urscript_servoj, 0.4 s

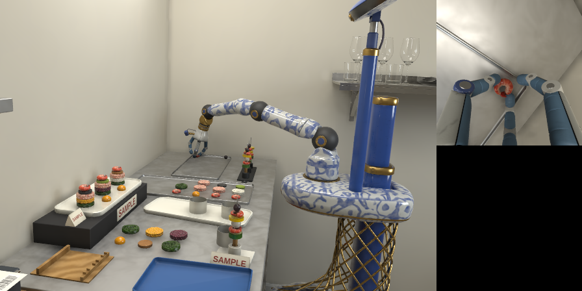R joints 23 68 -16 35 19 60 48, 707 -328 24, 29 -11 -95, 12 -98 15, 34, tips 0 -25 147, 20 12 147, -22 15 148. Torso joints 507. Base. Camera 233 1734 498, 16 -97 -20, -98 -17 4
servoj([0.3967, 1.1930, -0.2841, 0.6171, 0.3356, 1.0478, 0.8422])
rq_move(193)
set_thumb([0.000, -0.025, 0.147])
set_index([0.020, 0.012, 0.147])
set_middle([-0.022, 0.015, 0.148])
set_torso([0.507])
set_base([0.000, 0.000, 0.0000])

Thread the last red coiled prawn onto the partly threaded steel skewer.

servoj([0.3929, 1.1256, -0.2801, 0.6768, 0.3315, 1.0572, 0.8155])
rq_move(222)
set_thumb([0.000, -0.022, 0.145])
set_index([0.019, 0.011, 0.145])
set_middle([-0.018, 0.010, 0.144])
